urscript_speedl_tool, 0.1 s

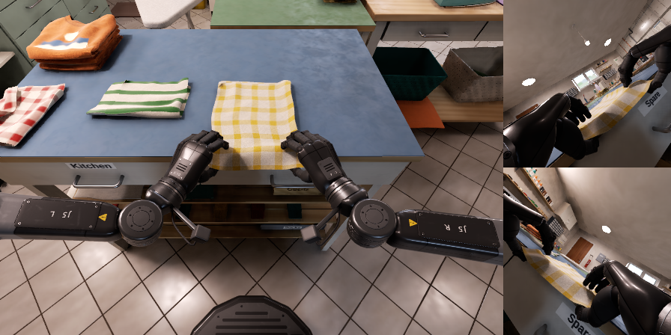R 89 439 345, -36 65 68, -30 -76 57, 39, tips 15 19 124, 21 73 125, 4 74 125, -13 73 122, -27 77 110. L -75 439 346, 36 64 68, -30 77 -57, 39, tips 15 -19 124, 21 -73 125, 4 -74 125, -12 -73 122, -27 -78 110. Base. Head 0 49. Camera 1306, 0 81 58, 100 0 0

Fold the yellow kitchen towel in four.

speedl(in_tool([-0.002, 0.003, -0.011, 0.00, 0.00, 0.00]), a=5) # right
rq_move(169) # right
set_thumb([0.000, 0.011, 0.000]) # right
set_index([0.000, 0.000, 0.000]) # right
set_middle([0.000, 0.000, 0.000]) # right
set_ring([0.000, 0.000, 0.000]) # right
set_little([0.000, 0.000, 0.000]) # right
speedl(in_tool([-0.003, -0.002, -0.014, 0.00, 0.00, 0.00]), a=5) # left
rq_move(169) # left
set_thumb([0.000, 0.000, 0.000]) # left
set_index([0.000, 0.000, 0.000]) # left
set_middle([0.000, 0.000, 0.000]) # left
set_ring([0.000, 0.000, 0.000]) # left
set_little([0.000, 0.009, 0.000]) # left
set_base([0.000, 0.000, 0.00])
set_head([0.00, 0.00])
